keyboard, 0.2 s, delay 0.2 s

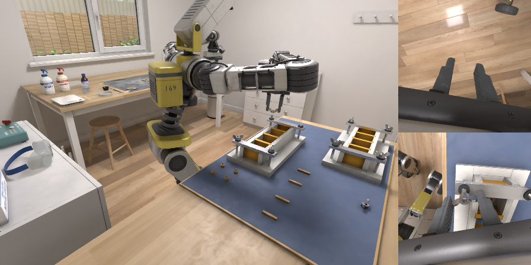R 328 320 933, 0 100 0, 92 0 -40, 38. L 86 252 1449, 0 100 0, -93 0 -37, 32. Base. Camera 452, 0 42 91, 100 -1 0

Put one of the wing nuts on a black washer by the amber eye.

R> f1 x10
